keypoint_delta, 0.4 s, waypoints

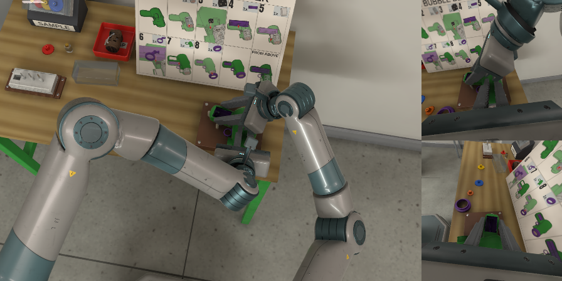R 45 1070 486, -60 77 24, 38 0 93, 41. L 101 1051 424, 13 62 77, 99 0 -17, 14. Base. Camera 1150, 1 94 35, 100 -1 0

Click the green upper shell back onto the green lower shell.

R500502501504500508497500490 L490485476500507494501502498 B500500500
